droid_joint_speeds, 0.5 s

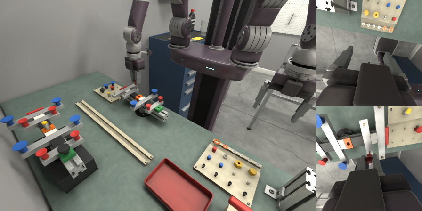R joints 5 15 35 105 0 25 -6, 390 -218 136, 0 0 -100, 1 -100 0, 21. L joints 35 6 25 113 0 36 -34, 320 370 219, 0 1 -100, 0 -100 -1, 94. Torso joints 740. Base. Camera 837 317 501, -61 -51 -61, -66 75 3

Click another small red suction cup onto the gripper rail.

[0.01, 0.11, -0.07, 0.04, 0.00, -0.08, -0.01, 1.00, 0.00, -0.03, 0.06, -0.04, 0.00, 0.01, 0.00, 0.00, 0.002, 0.000, 0.000, 0.000]
